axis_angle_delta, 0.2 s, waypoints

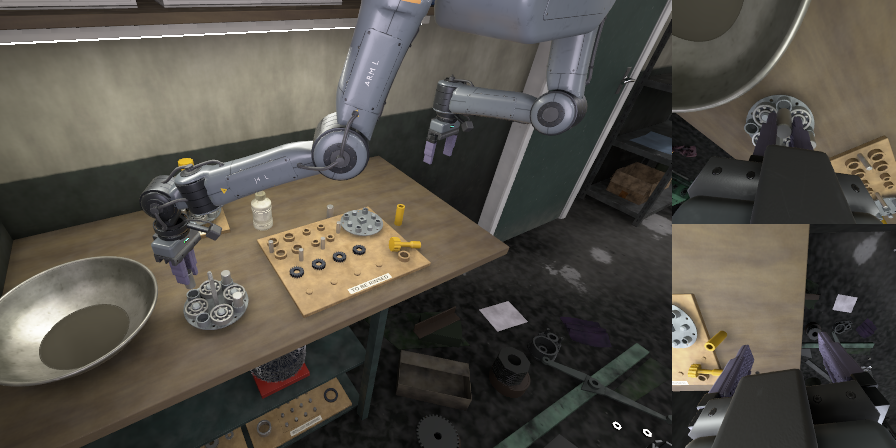R 274 -281 1001, 0 0 -100, 0 -100 0, 94. L 319 561 918, -1 -1 -100, 58 -82 0, 22. Base. Camera -345 695 1519, 60 -53 -60, -63 -77 4

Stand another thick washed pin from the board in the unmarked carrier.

right position: 0.0 0.0 0.0
left position: 0.0 0.0 -1.2; rotation: 0.97 -0.19 -0.16 0.2; gripper: 0.0
base: 0.0 0.0 0.0
